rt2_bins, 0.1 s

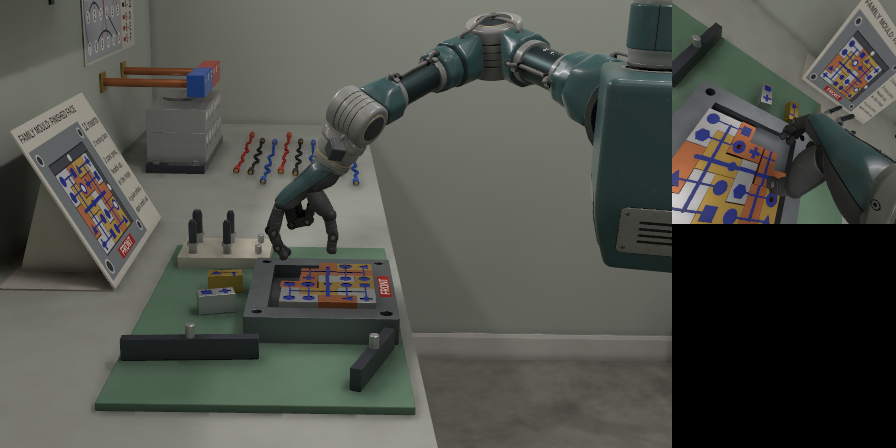R 520 -167 949, -16 -4 -99, 98 7 -16, 59, tips 15 9 124, 24 84 125, 7 83 126, -10 40 66, -21 39 60. Base. Camera 162 1100 1382, 23 -93 -29, -97 -25 2

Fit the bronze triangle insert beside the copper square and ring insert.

0 139 128 128 124 124 105 98 128 128 128 128 128 128 128 128 128 128 128 128 128 128 128 128 128 128
